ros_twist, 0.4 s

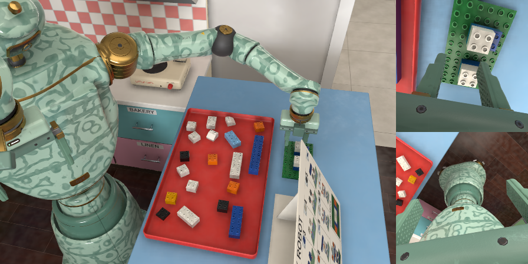R 404 -78 473, 0 0 -100, 0 -100 0, 110. L 433 618 82, 0 0 -100, 76 65 0, 41. Base. Camera 893 -48 964, -58 37 -73, 59 80 -6

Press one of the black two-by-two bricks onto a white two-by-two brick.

right_twist: {linear: {x: 0.000, y: 0.000, z: 0.000}, angular: {x: 0.00, y: 0.00, z: 0.00}}
right_gripper: {position: 0.110}
left_twist: {linear: {x: 0.005, y: -0.240, z: 0.004}, angular: {x: -0.01, y: 0.00, z: 0.00}}
left_gripper: {position: 0.036}
cmd_vel: {linear: {x: 0.000, y: 0.000}, angular: {z: 0.000}}
